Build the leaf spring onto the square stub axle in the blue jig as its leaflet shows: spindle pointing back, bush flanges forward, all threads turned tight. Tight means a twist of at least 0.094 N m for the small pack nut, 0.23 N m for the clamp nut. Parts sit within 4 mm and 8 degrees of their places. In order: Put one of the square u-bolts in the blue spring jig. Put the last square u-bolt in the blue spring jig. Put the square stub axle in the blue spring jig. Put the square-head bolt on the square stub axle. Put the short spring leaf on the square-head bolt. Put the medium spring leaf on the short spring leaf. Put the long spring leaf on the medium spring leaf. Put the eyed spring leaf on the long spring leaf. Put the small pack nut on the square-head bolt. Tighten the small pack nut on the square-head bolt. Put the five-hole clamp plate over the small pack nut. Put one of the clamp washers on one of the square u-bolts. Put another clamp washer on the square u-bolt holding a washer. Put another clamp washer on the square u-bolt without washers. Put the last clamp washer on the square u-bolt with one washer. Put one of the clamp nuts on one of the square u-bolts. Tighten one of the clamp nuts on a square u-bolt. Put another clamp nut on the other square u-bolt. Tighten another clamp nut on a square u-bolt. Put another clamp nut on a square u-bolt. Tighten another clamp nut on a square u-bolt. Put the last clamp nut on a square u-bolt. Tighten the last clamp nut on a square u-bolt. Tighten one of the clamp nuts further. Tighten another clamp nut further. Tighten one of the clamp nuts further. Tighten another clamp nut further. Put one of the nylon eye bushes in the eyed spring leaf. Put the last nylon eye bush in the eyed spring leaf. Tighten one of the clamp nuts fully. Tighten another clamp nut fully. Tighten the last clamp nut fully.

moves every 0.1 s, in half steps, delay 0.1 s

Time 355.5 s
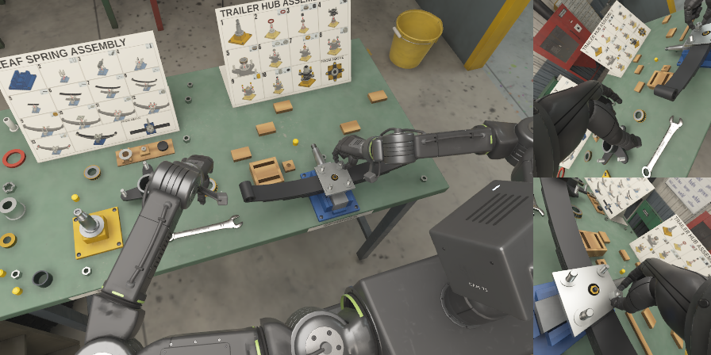C561 R557719382495600504426493566007t513526605i513553606m506538561r492535555l482534550e653671367 L472689348501600500486500401045t513500604i513421606m506463562r492466555l482467550e448657255

Rt495498500i505503500
Rt490501500i510499500
Rt488505500i512495500
Rt491507500i508493500
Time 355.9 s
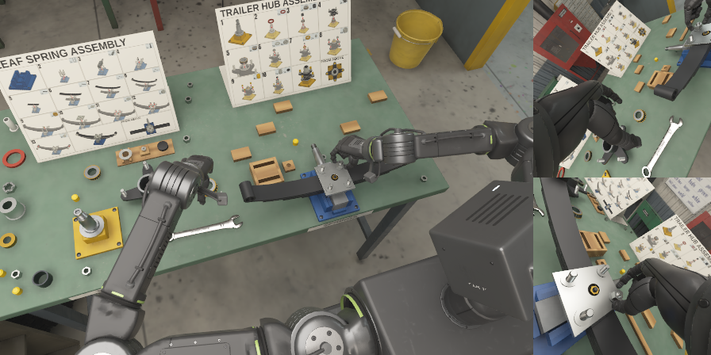C561 R557719382495600504426493566011t509523605i517557606m506538561r492535555l482534550e653671367 L472689348501600500486500401045t513500604i513421606m506463562r492466555l482467550e448657255

Rt497508499i502493499
Rt504509499i497492498
Rt507509499i495492498
Rt507505500i496495499
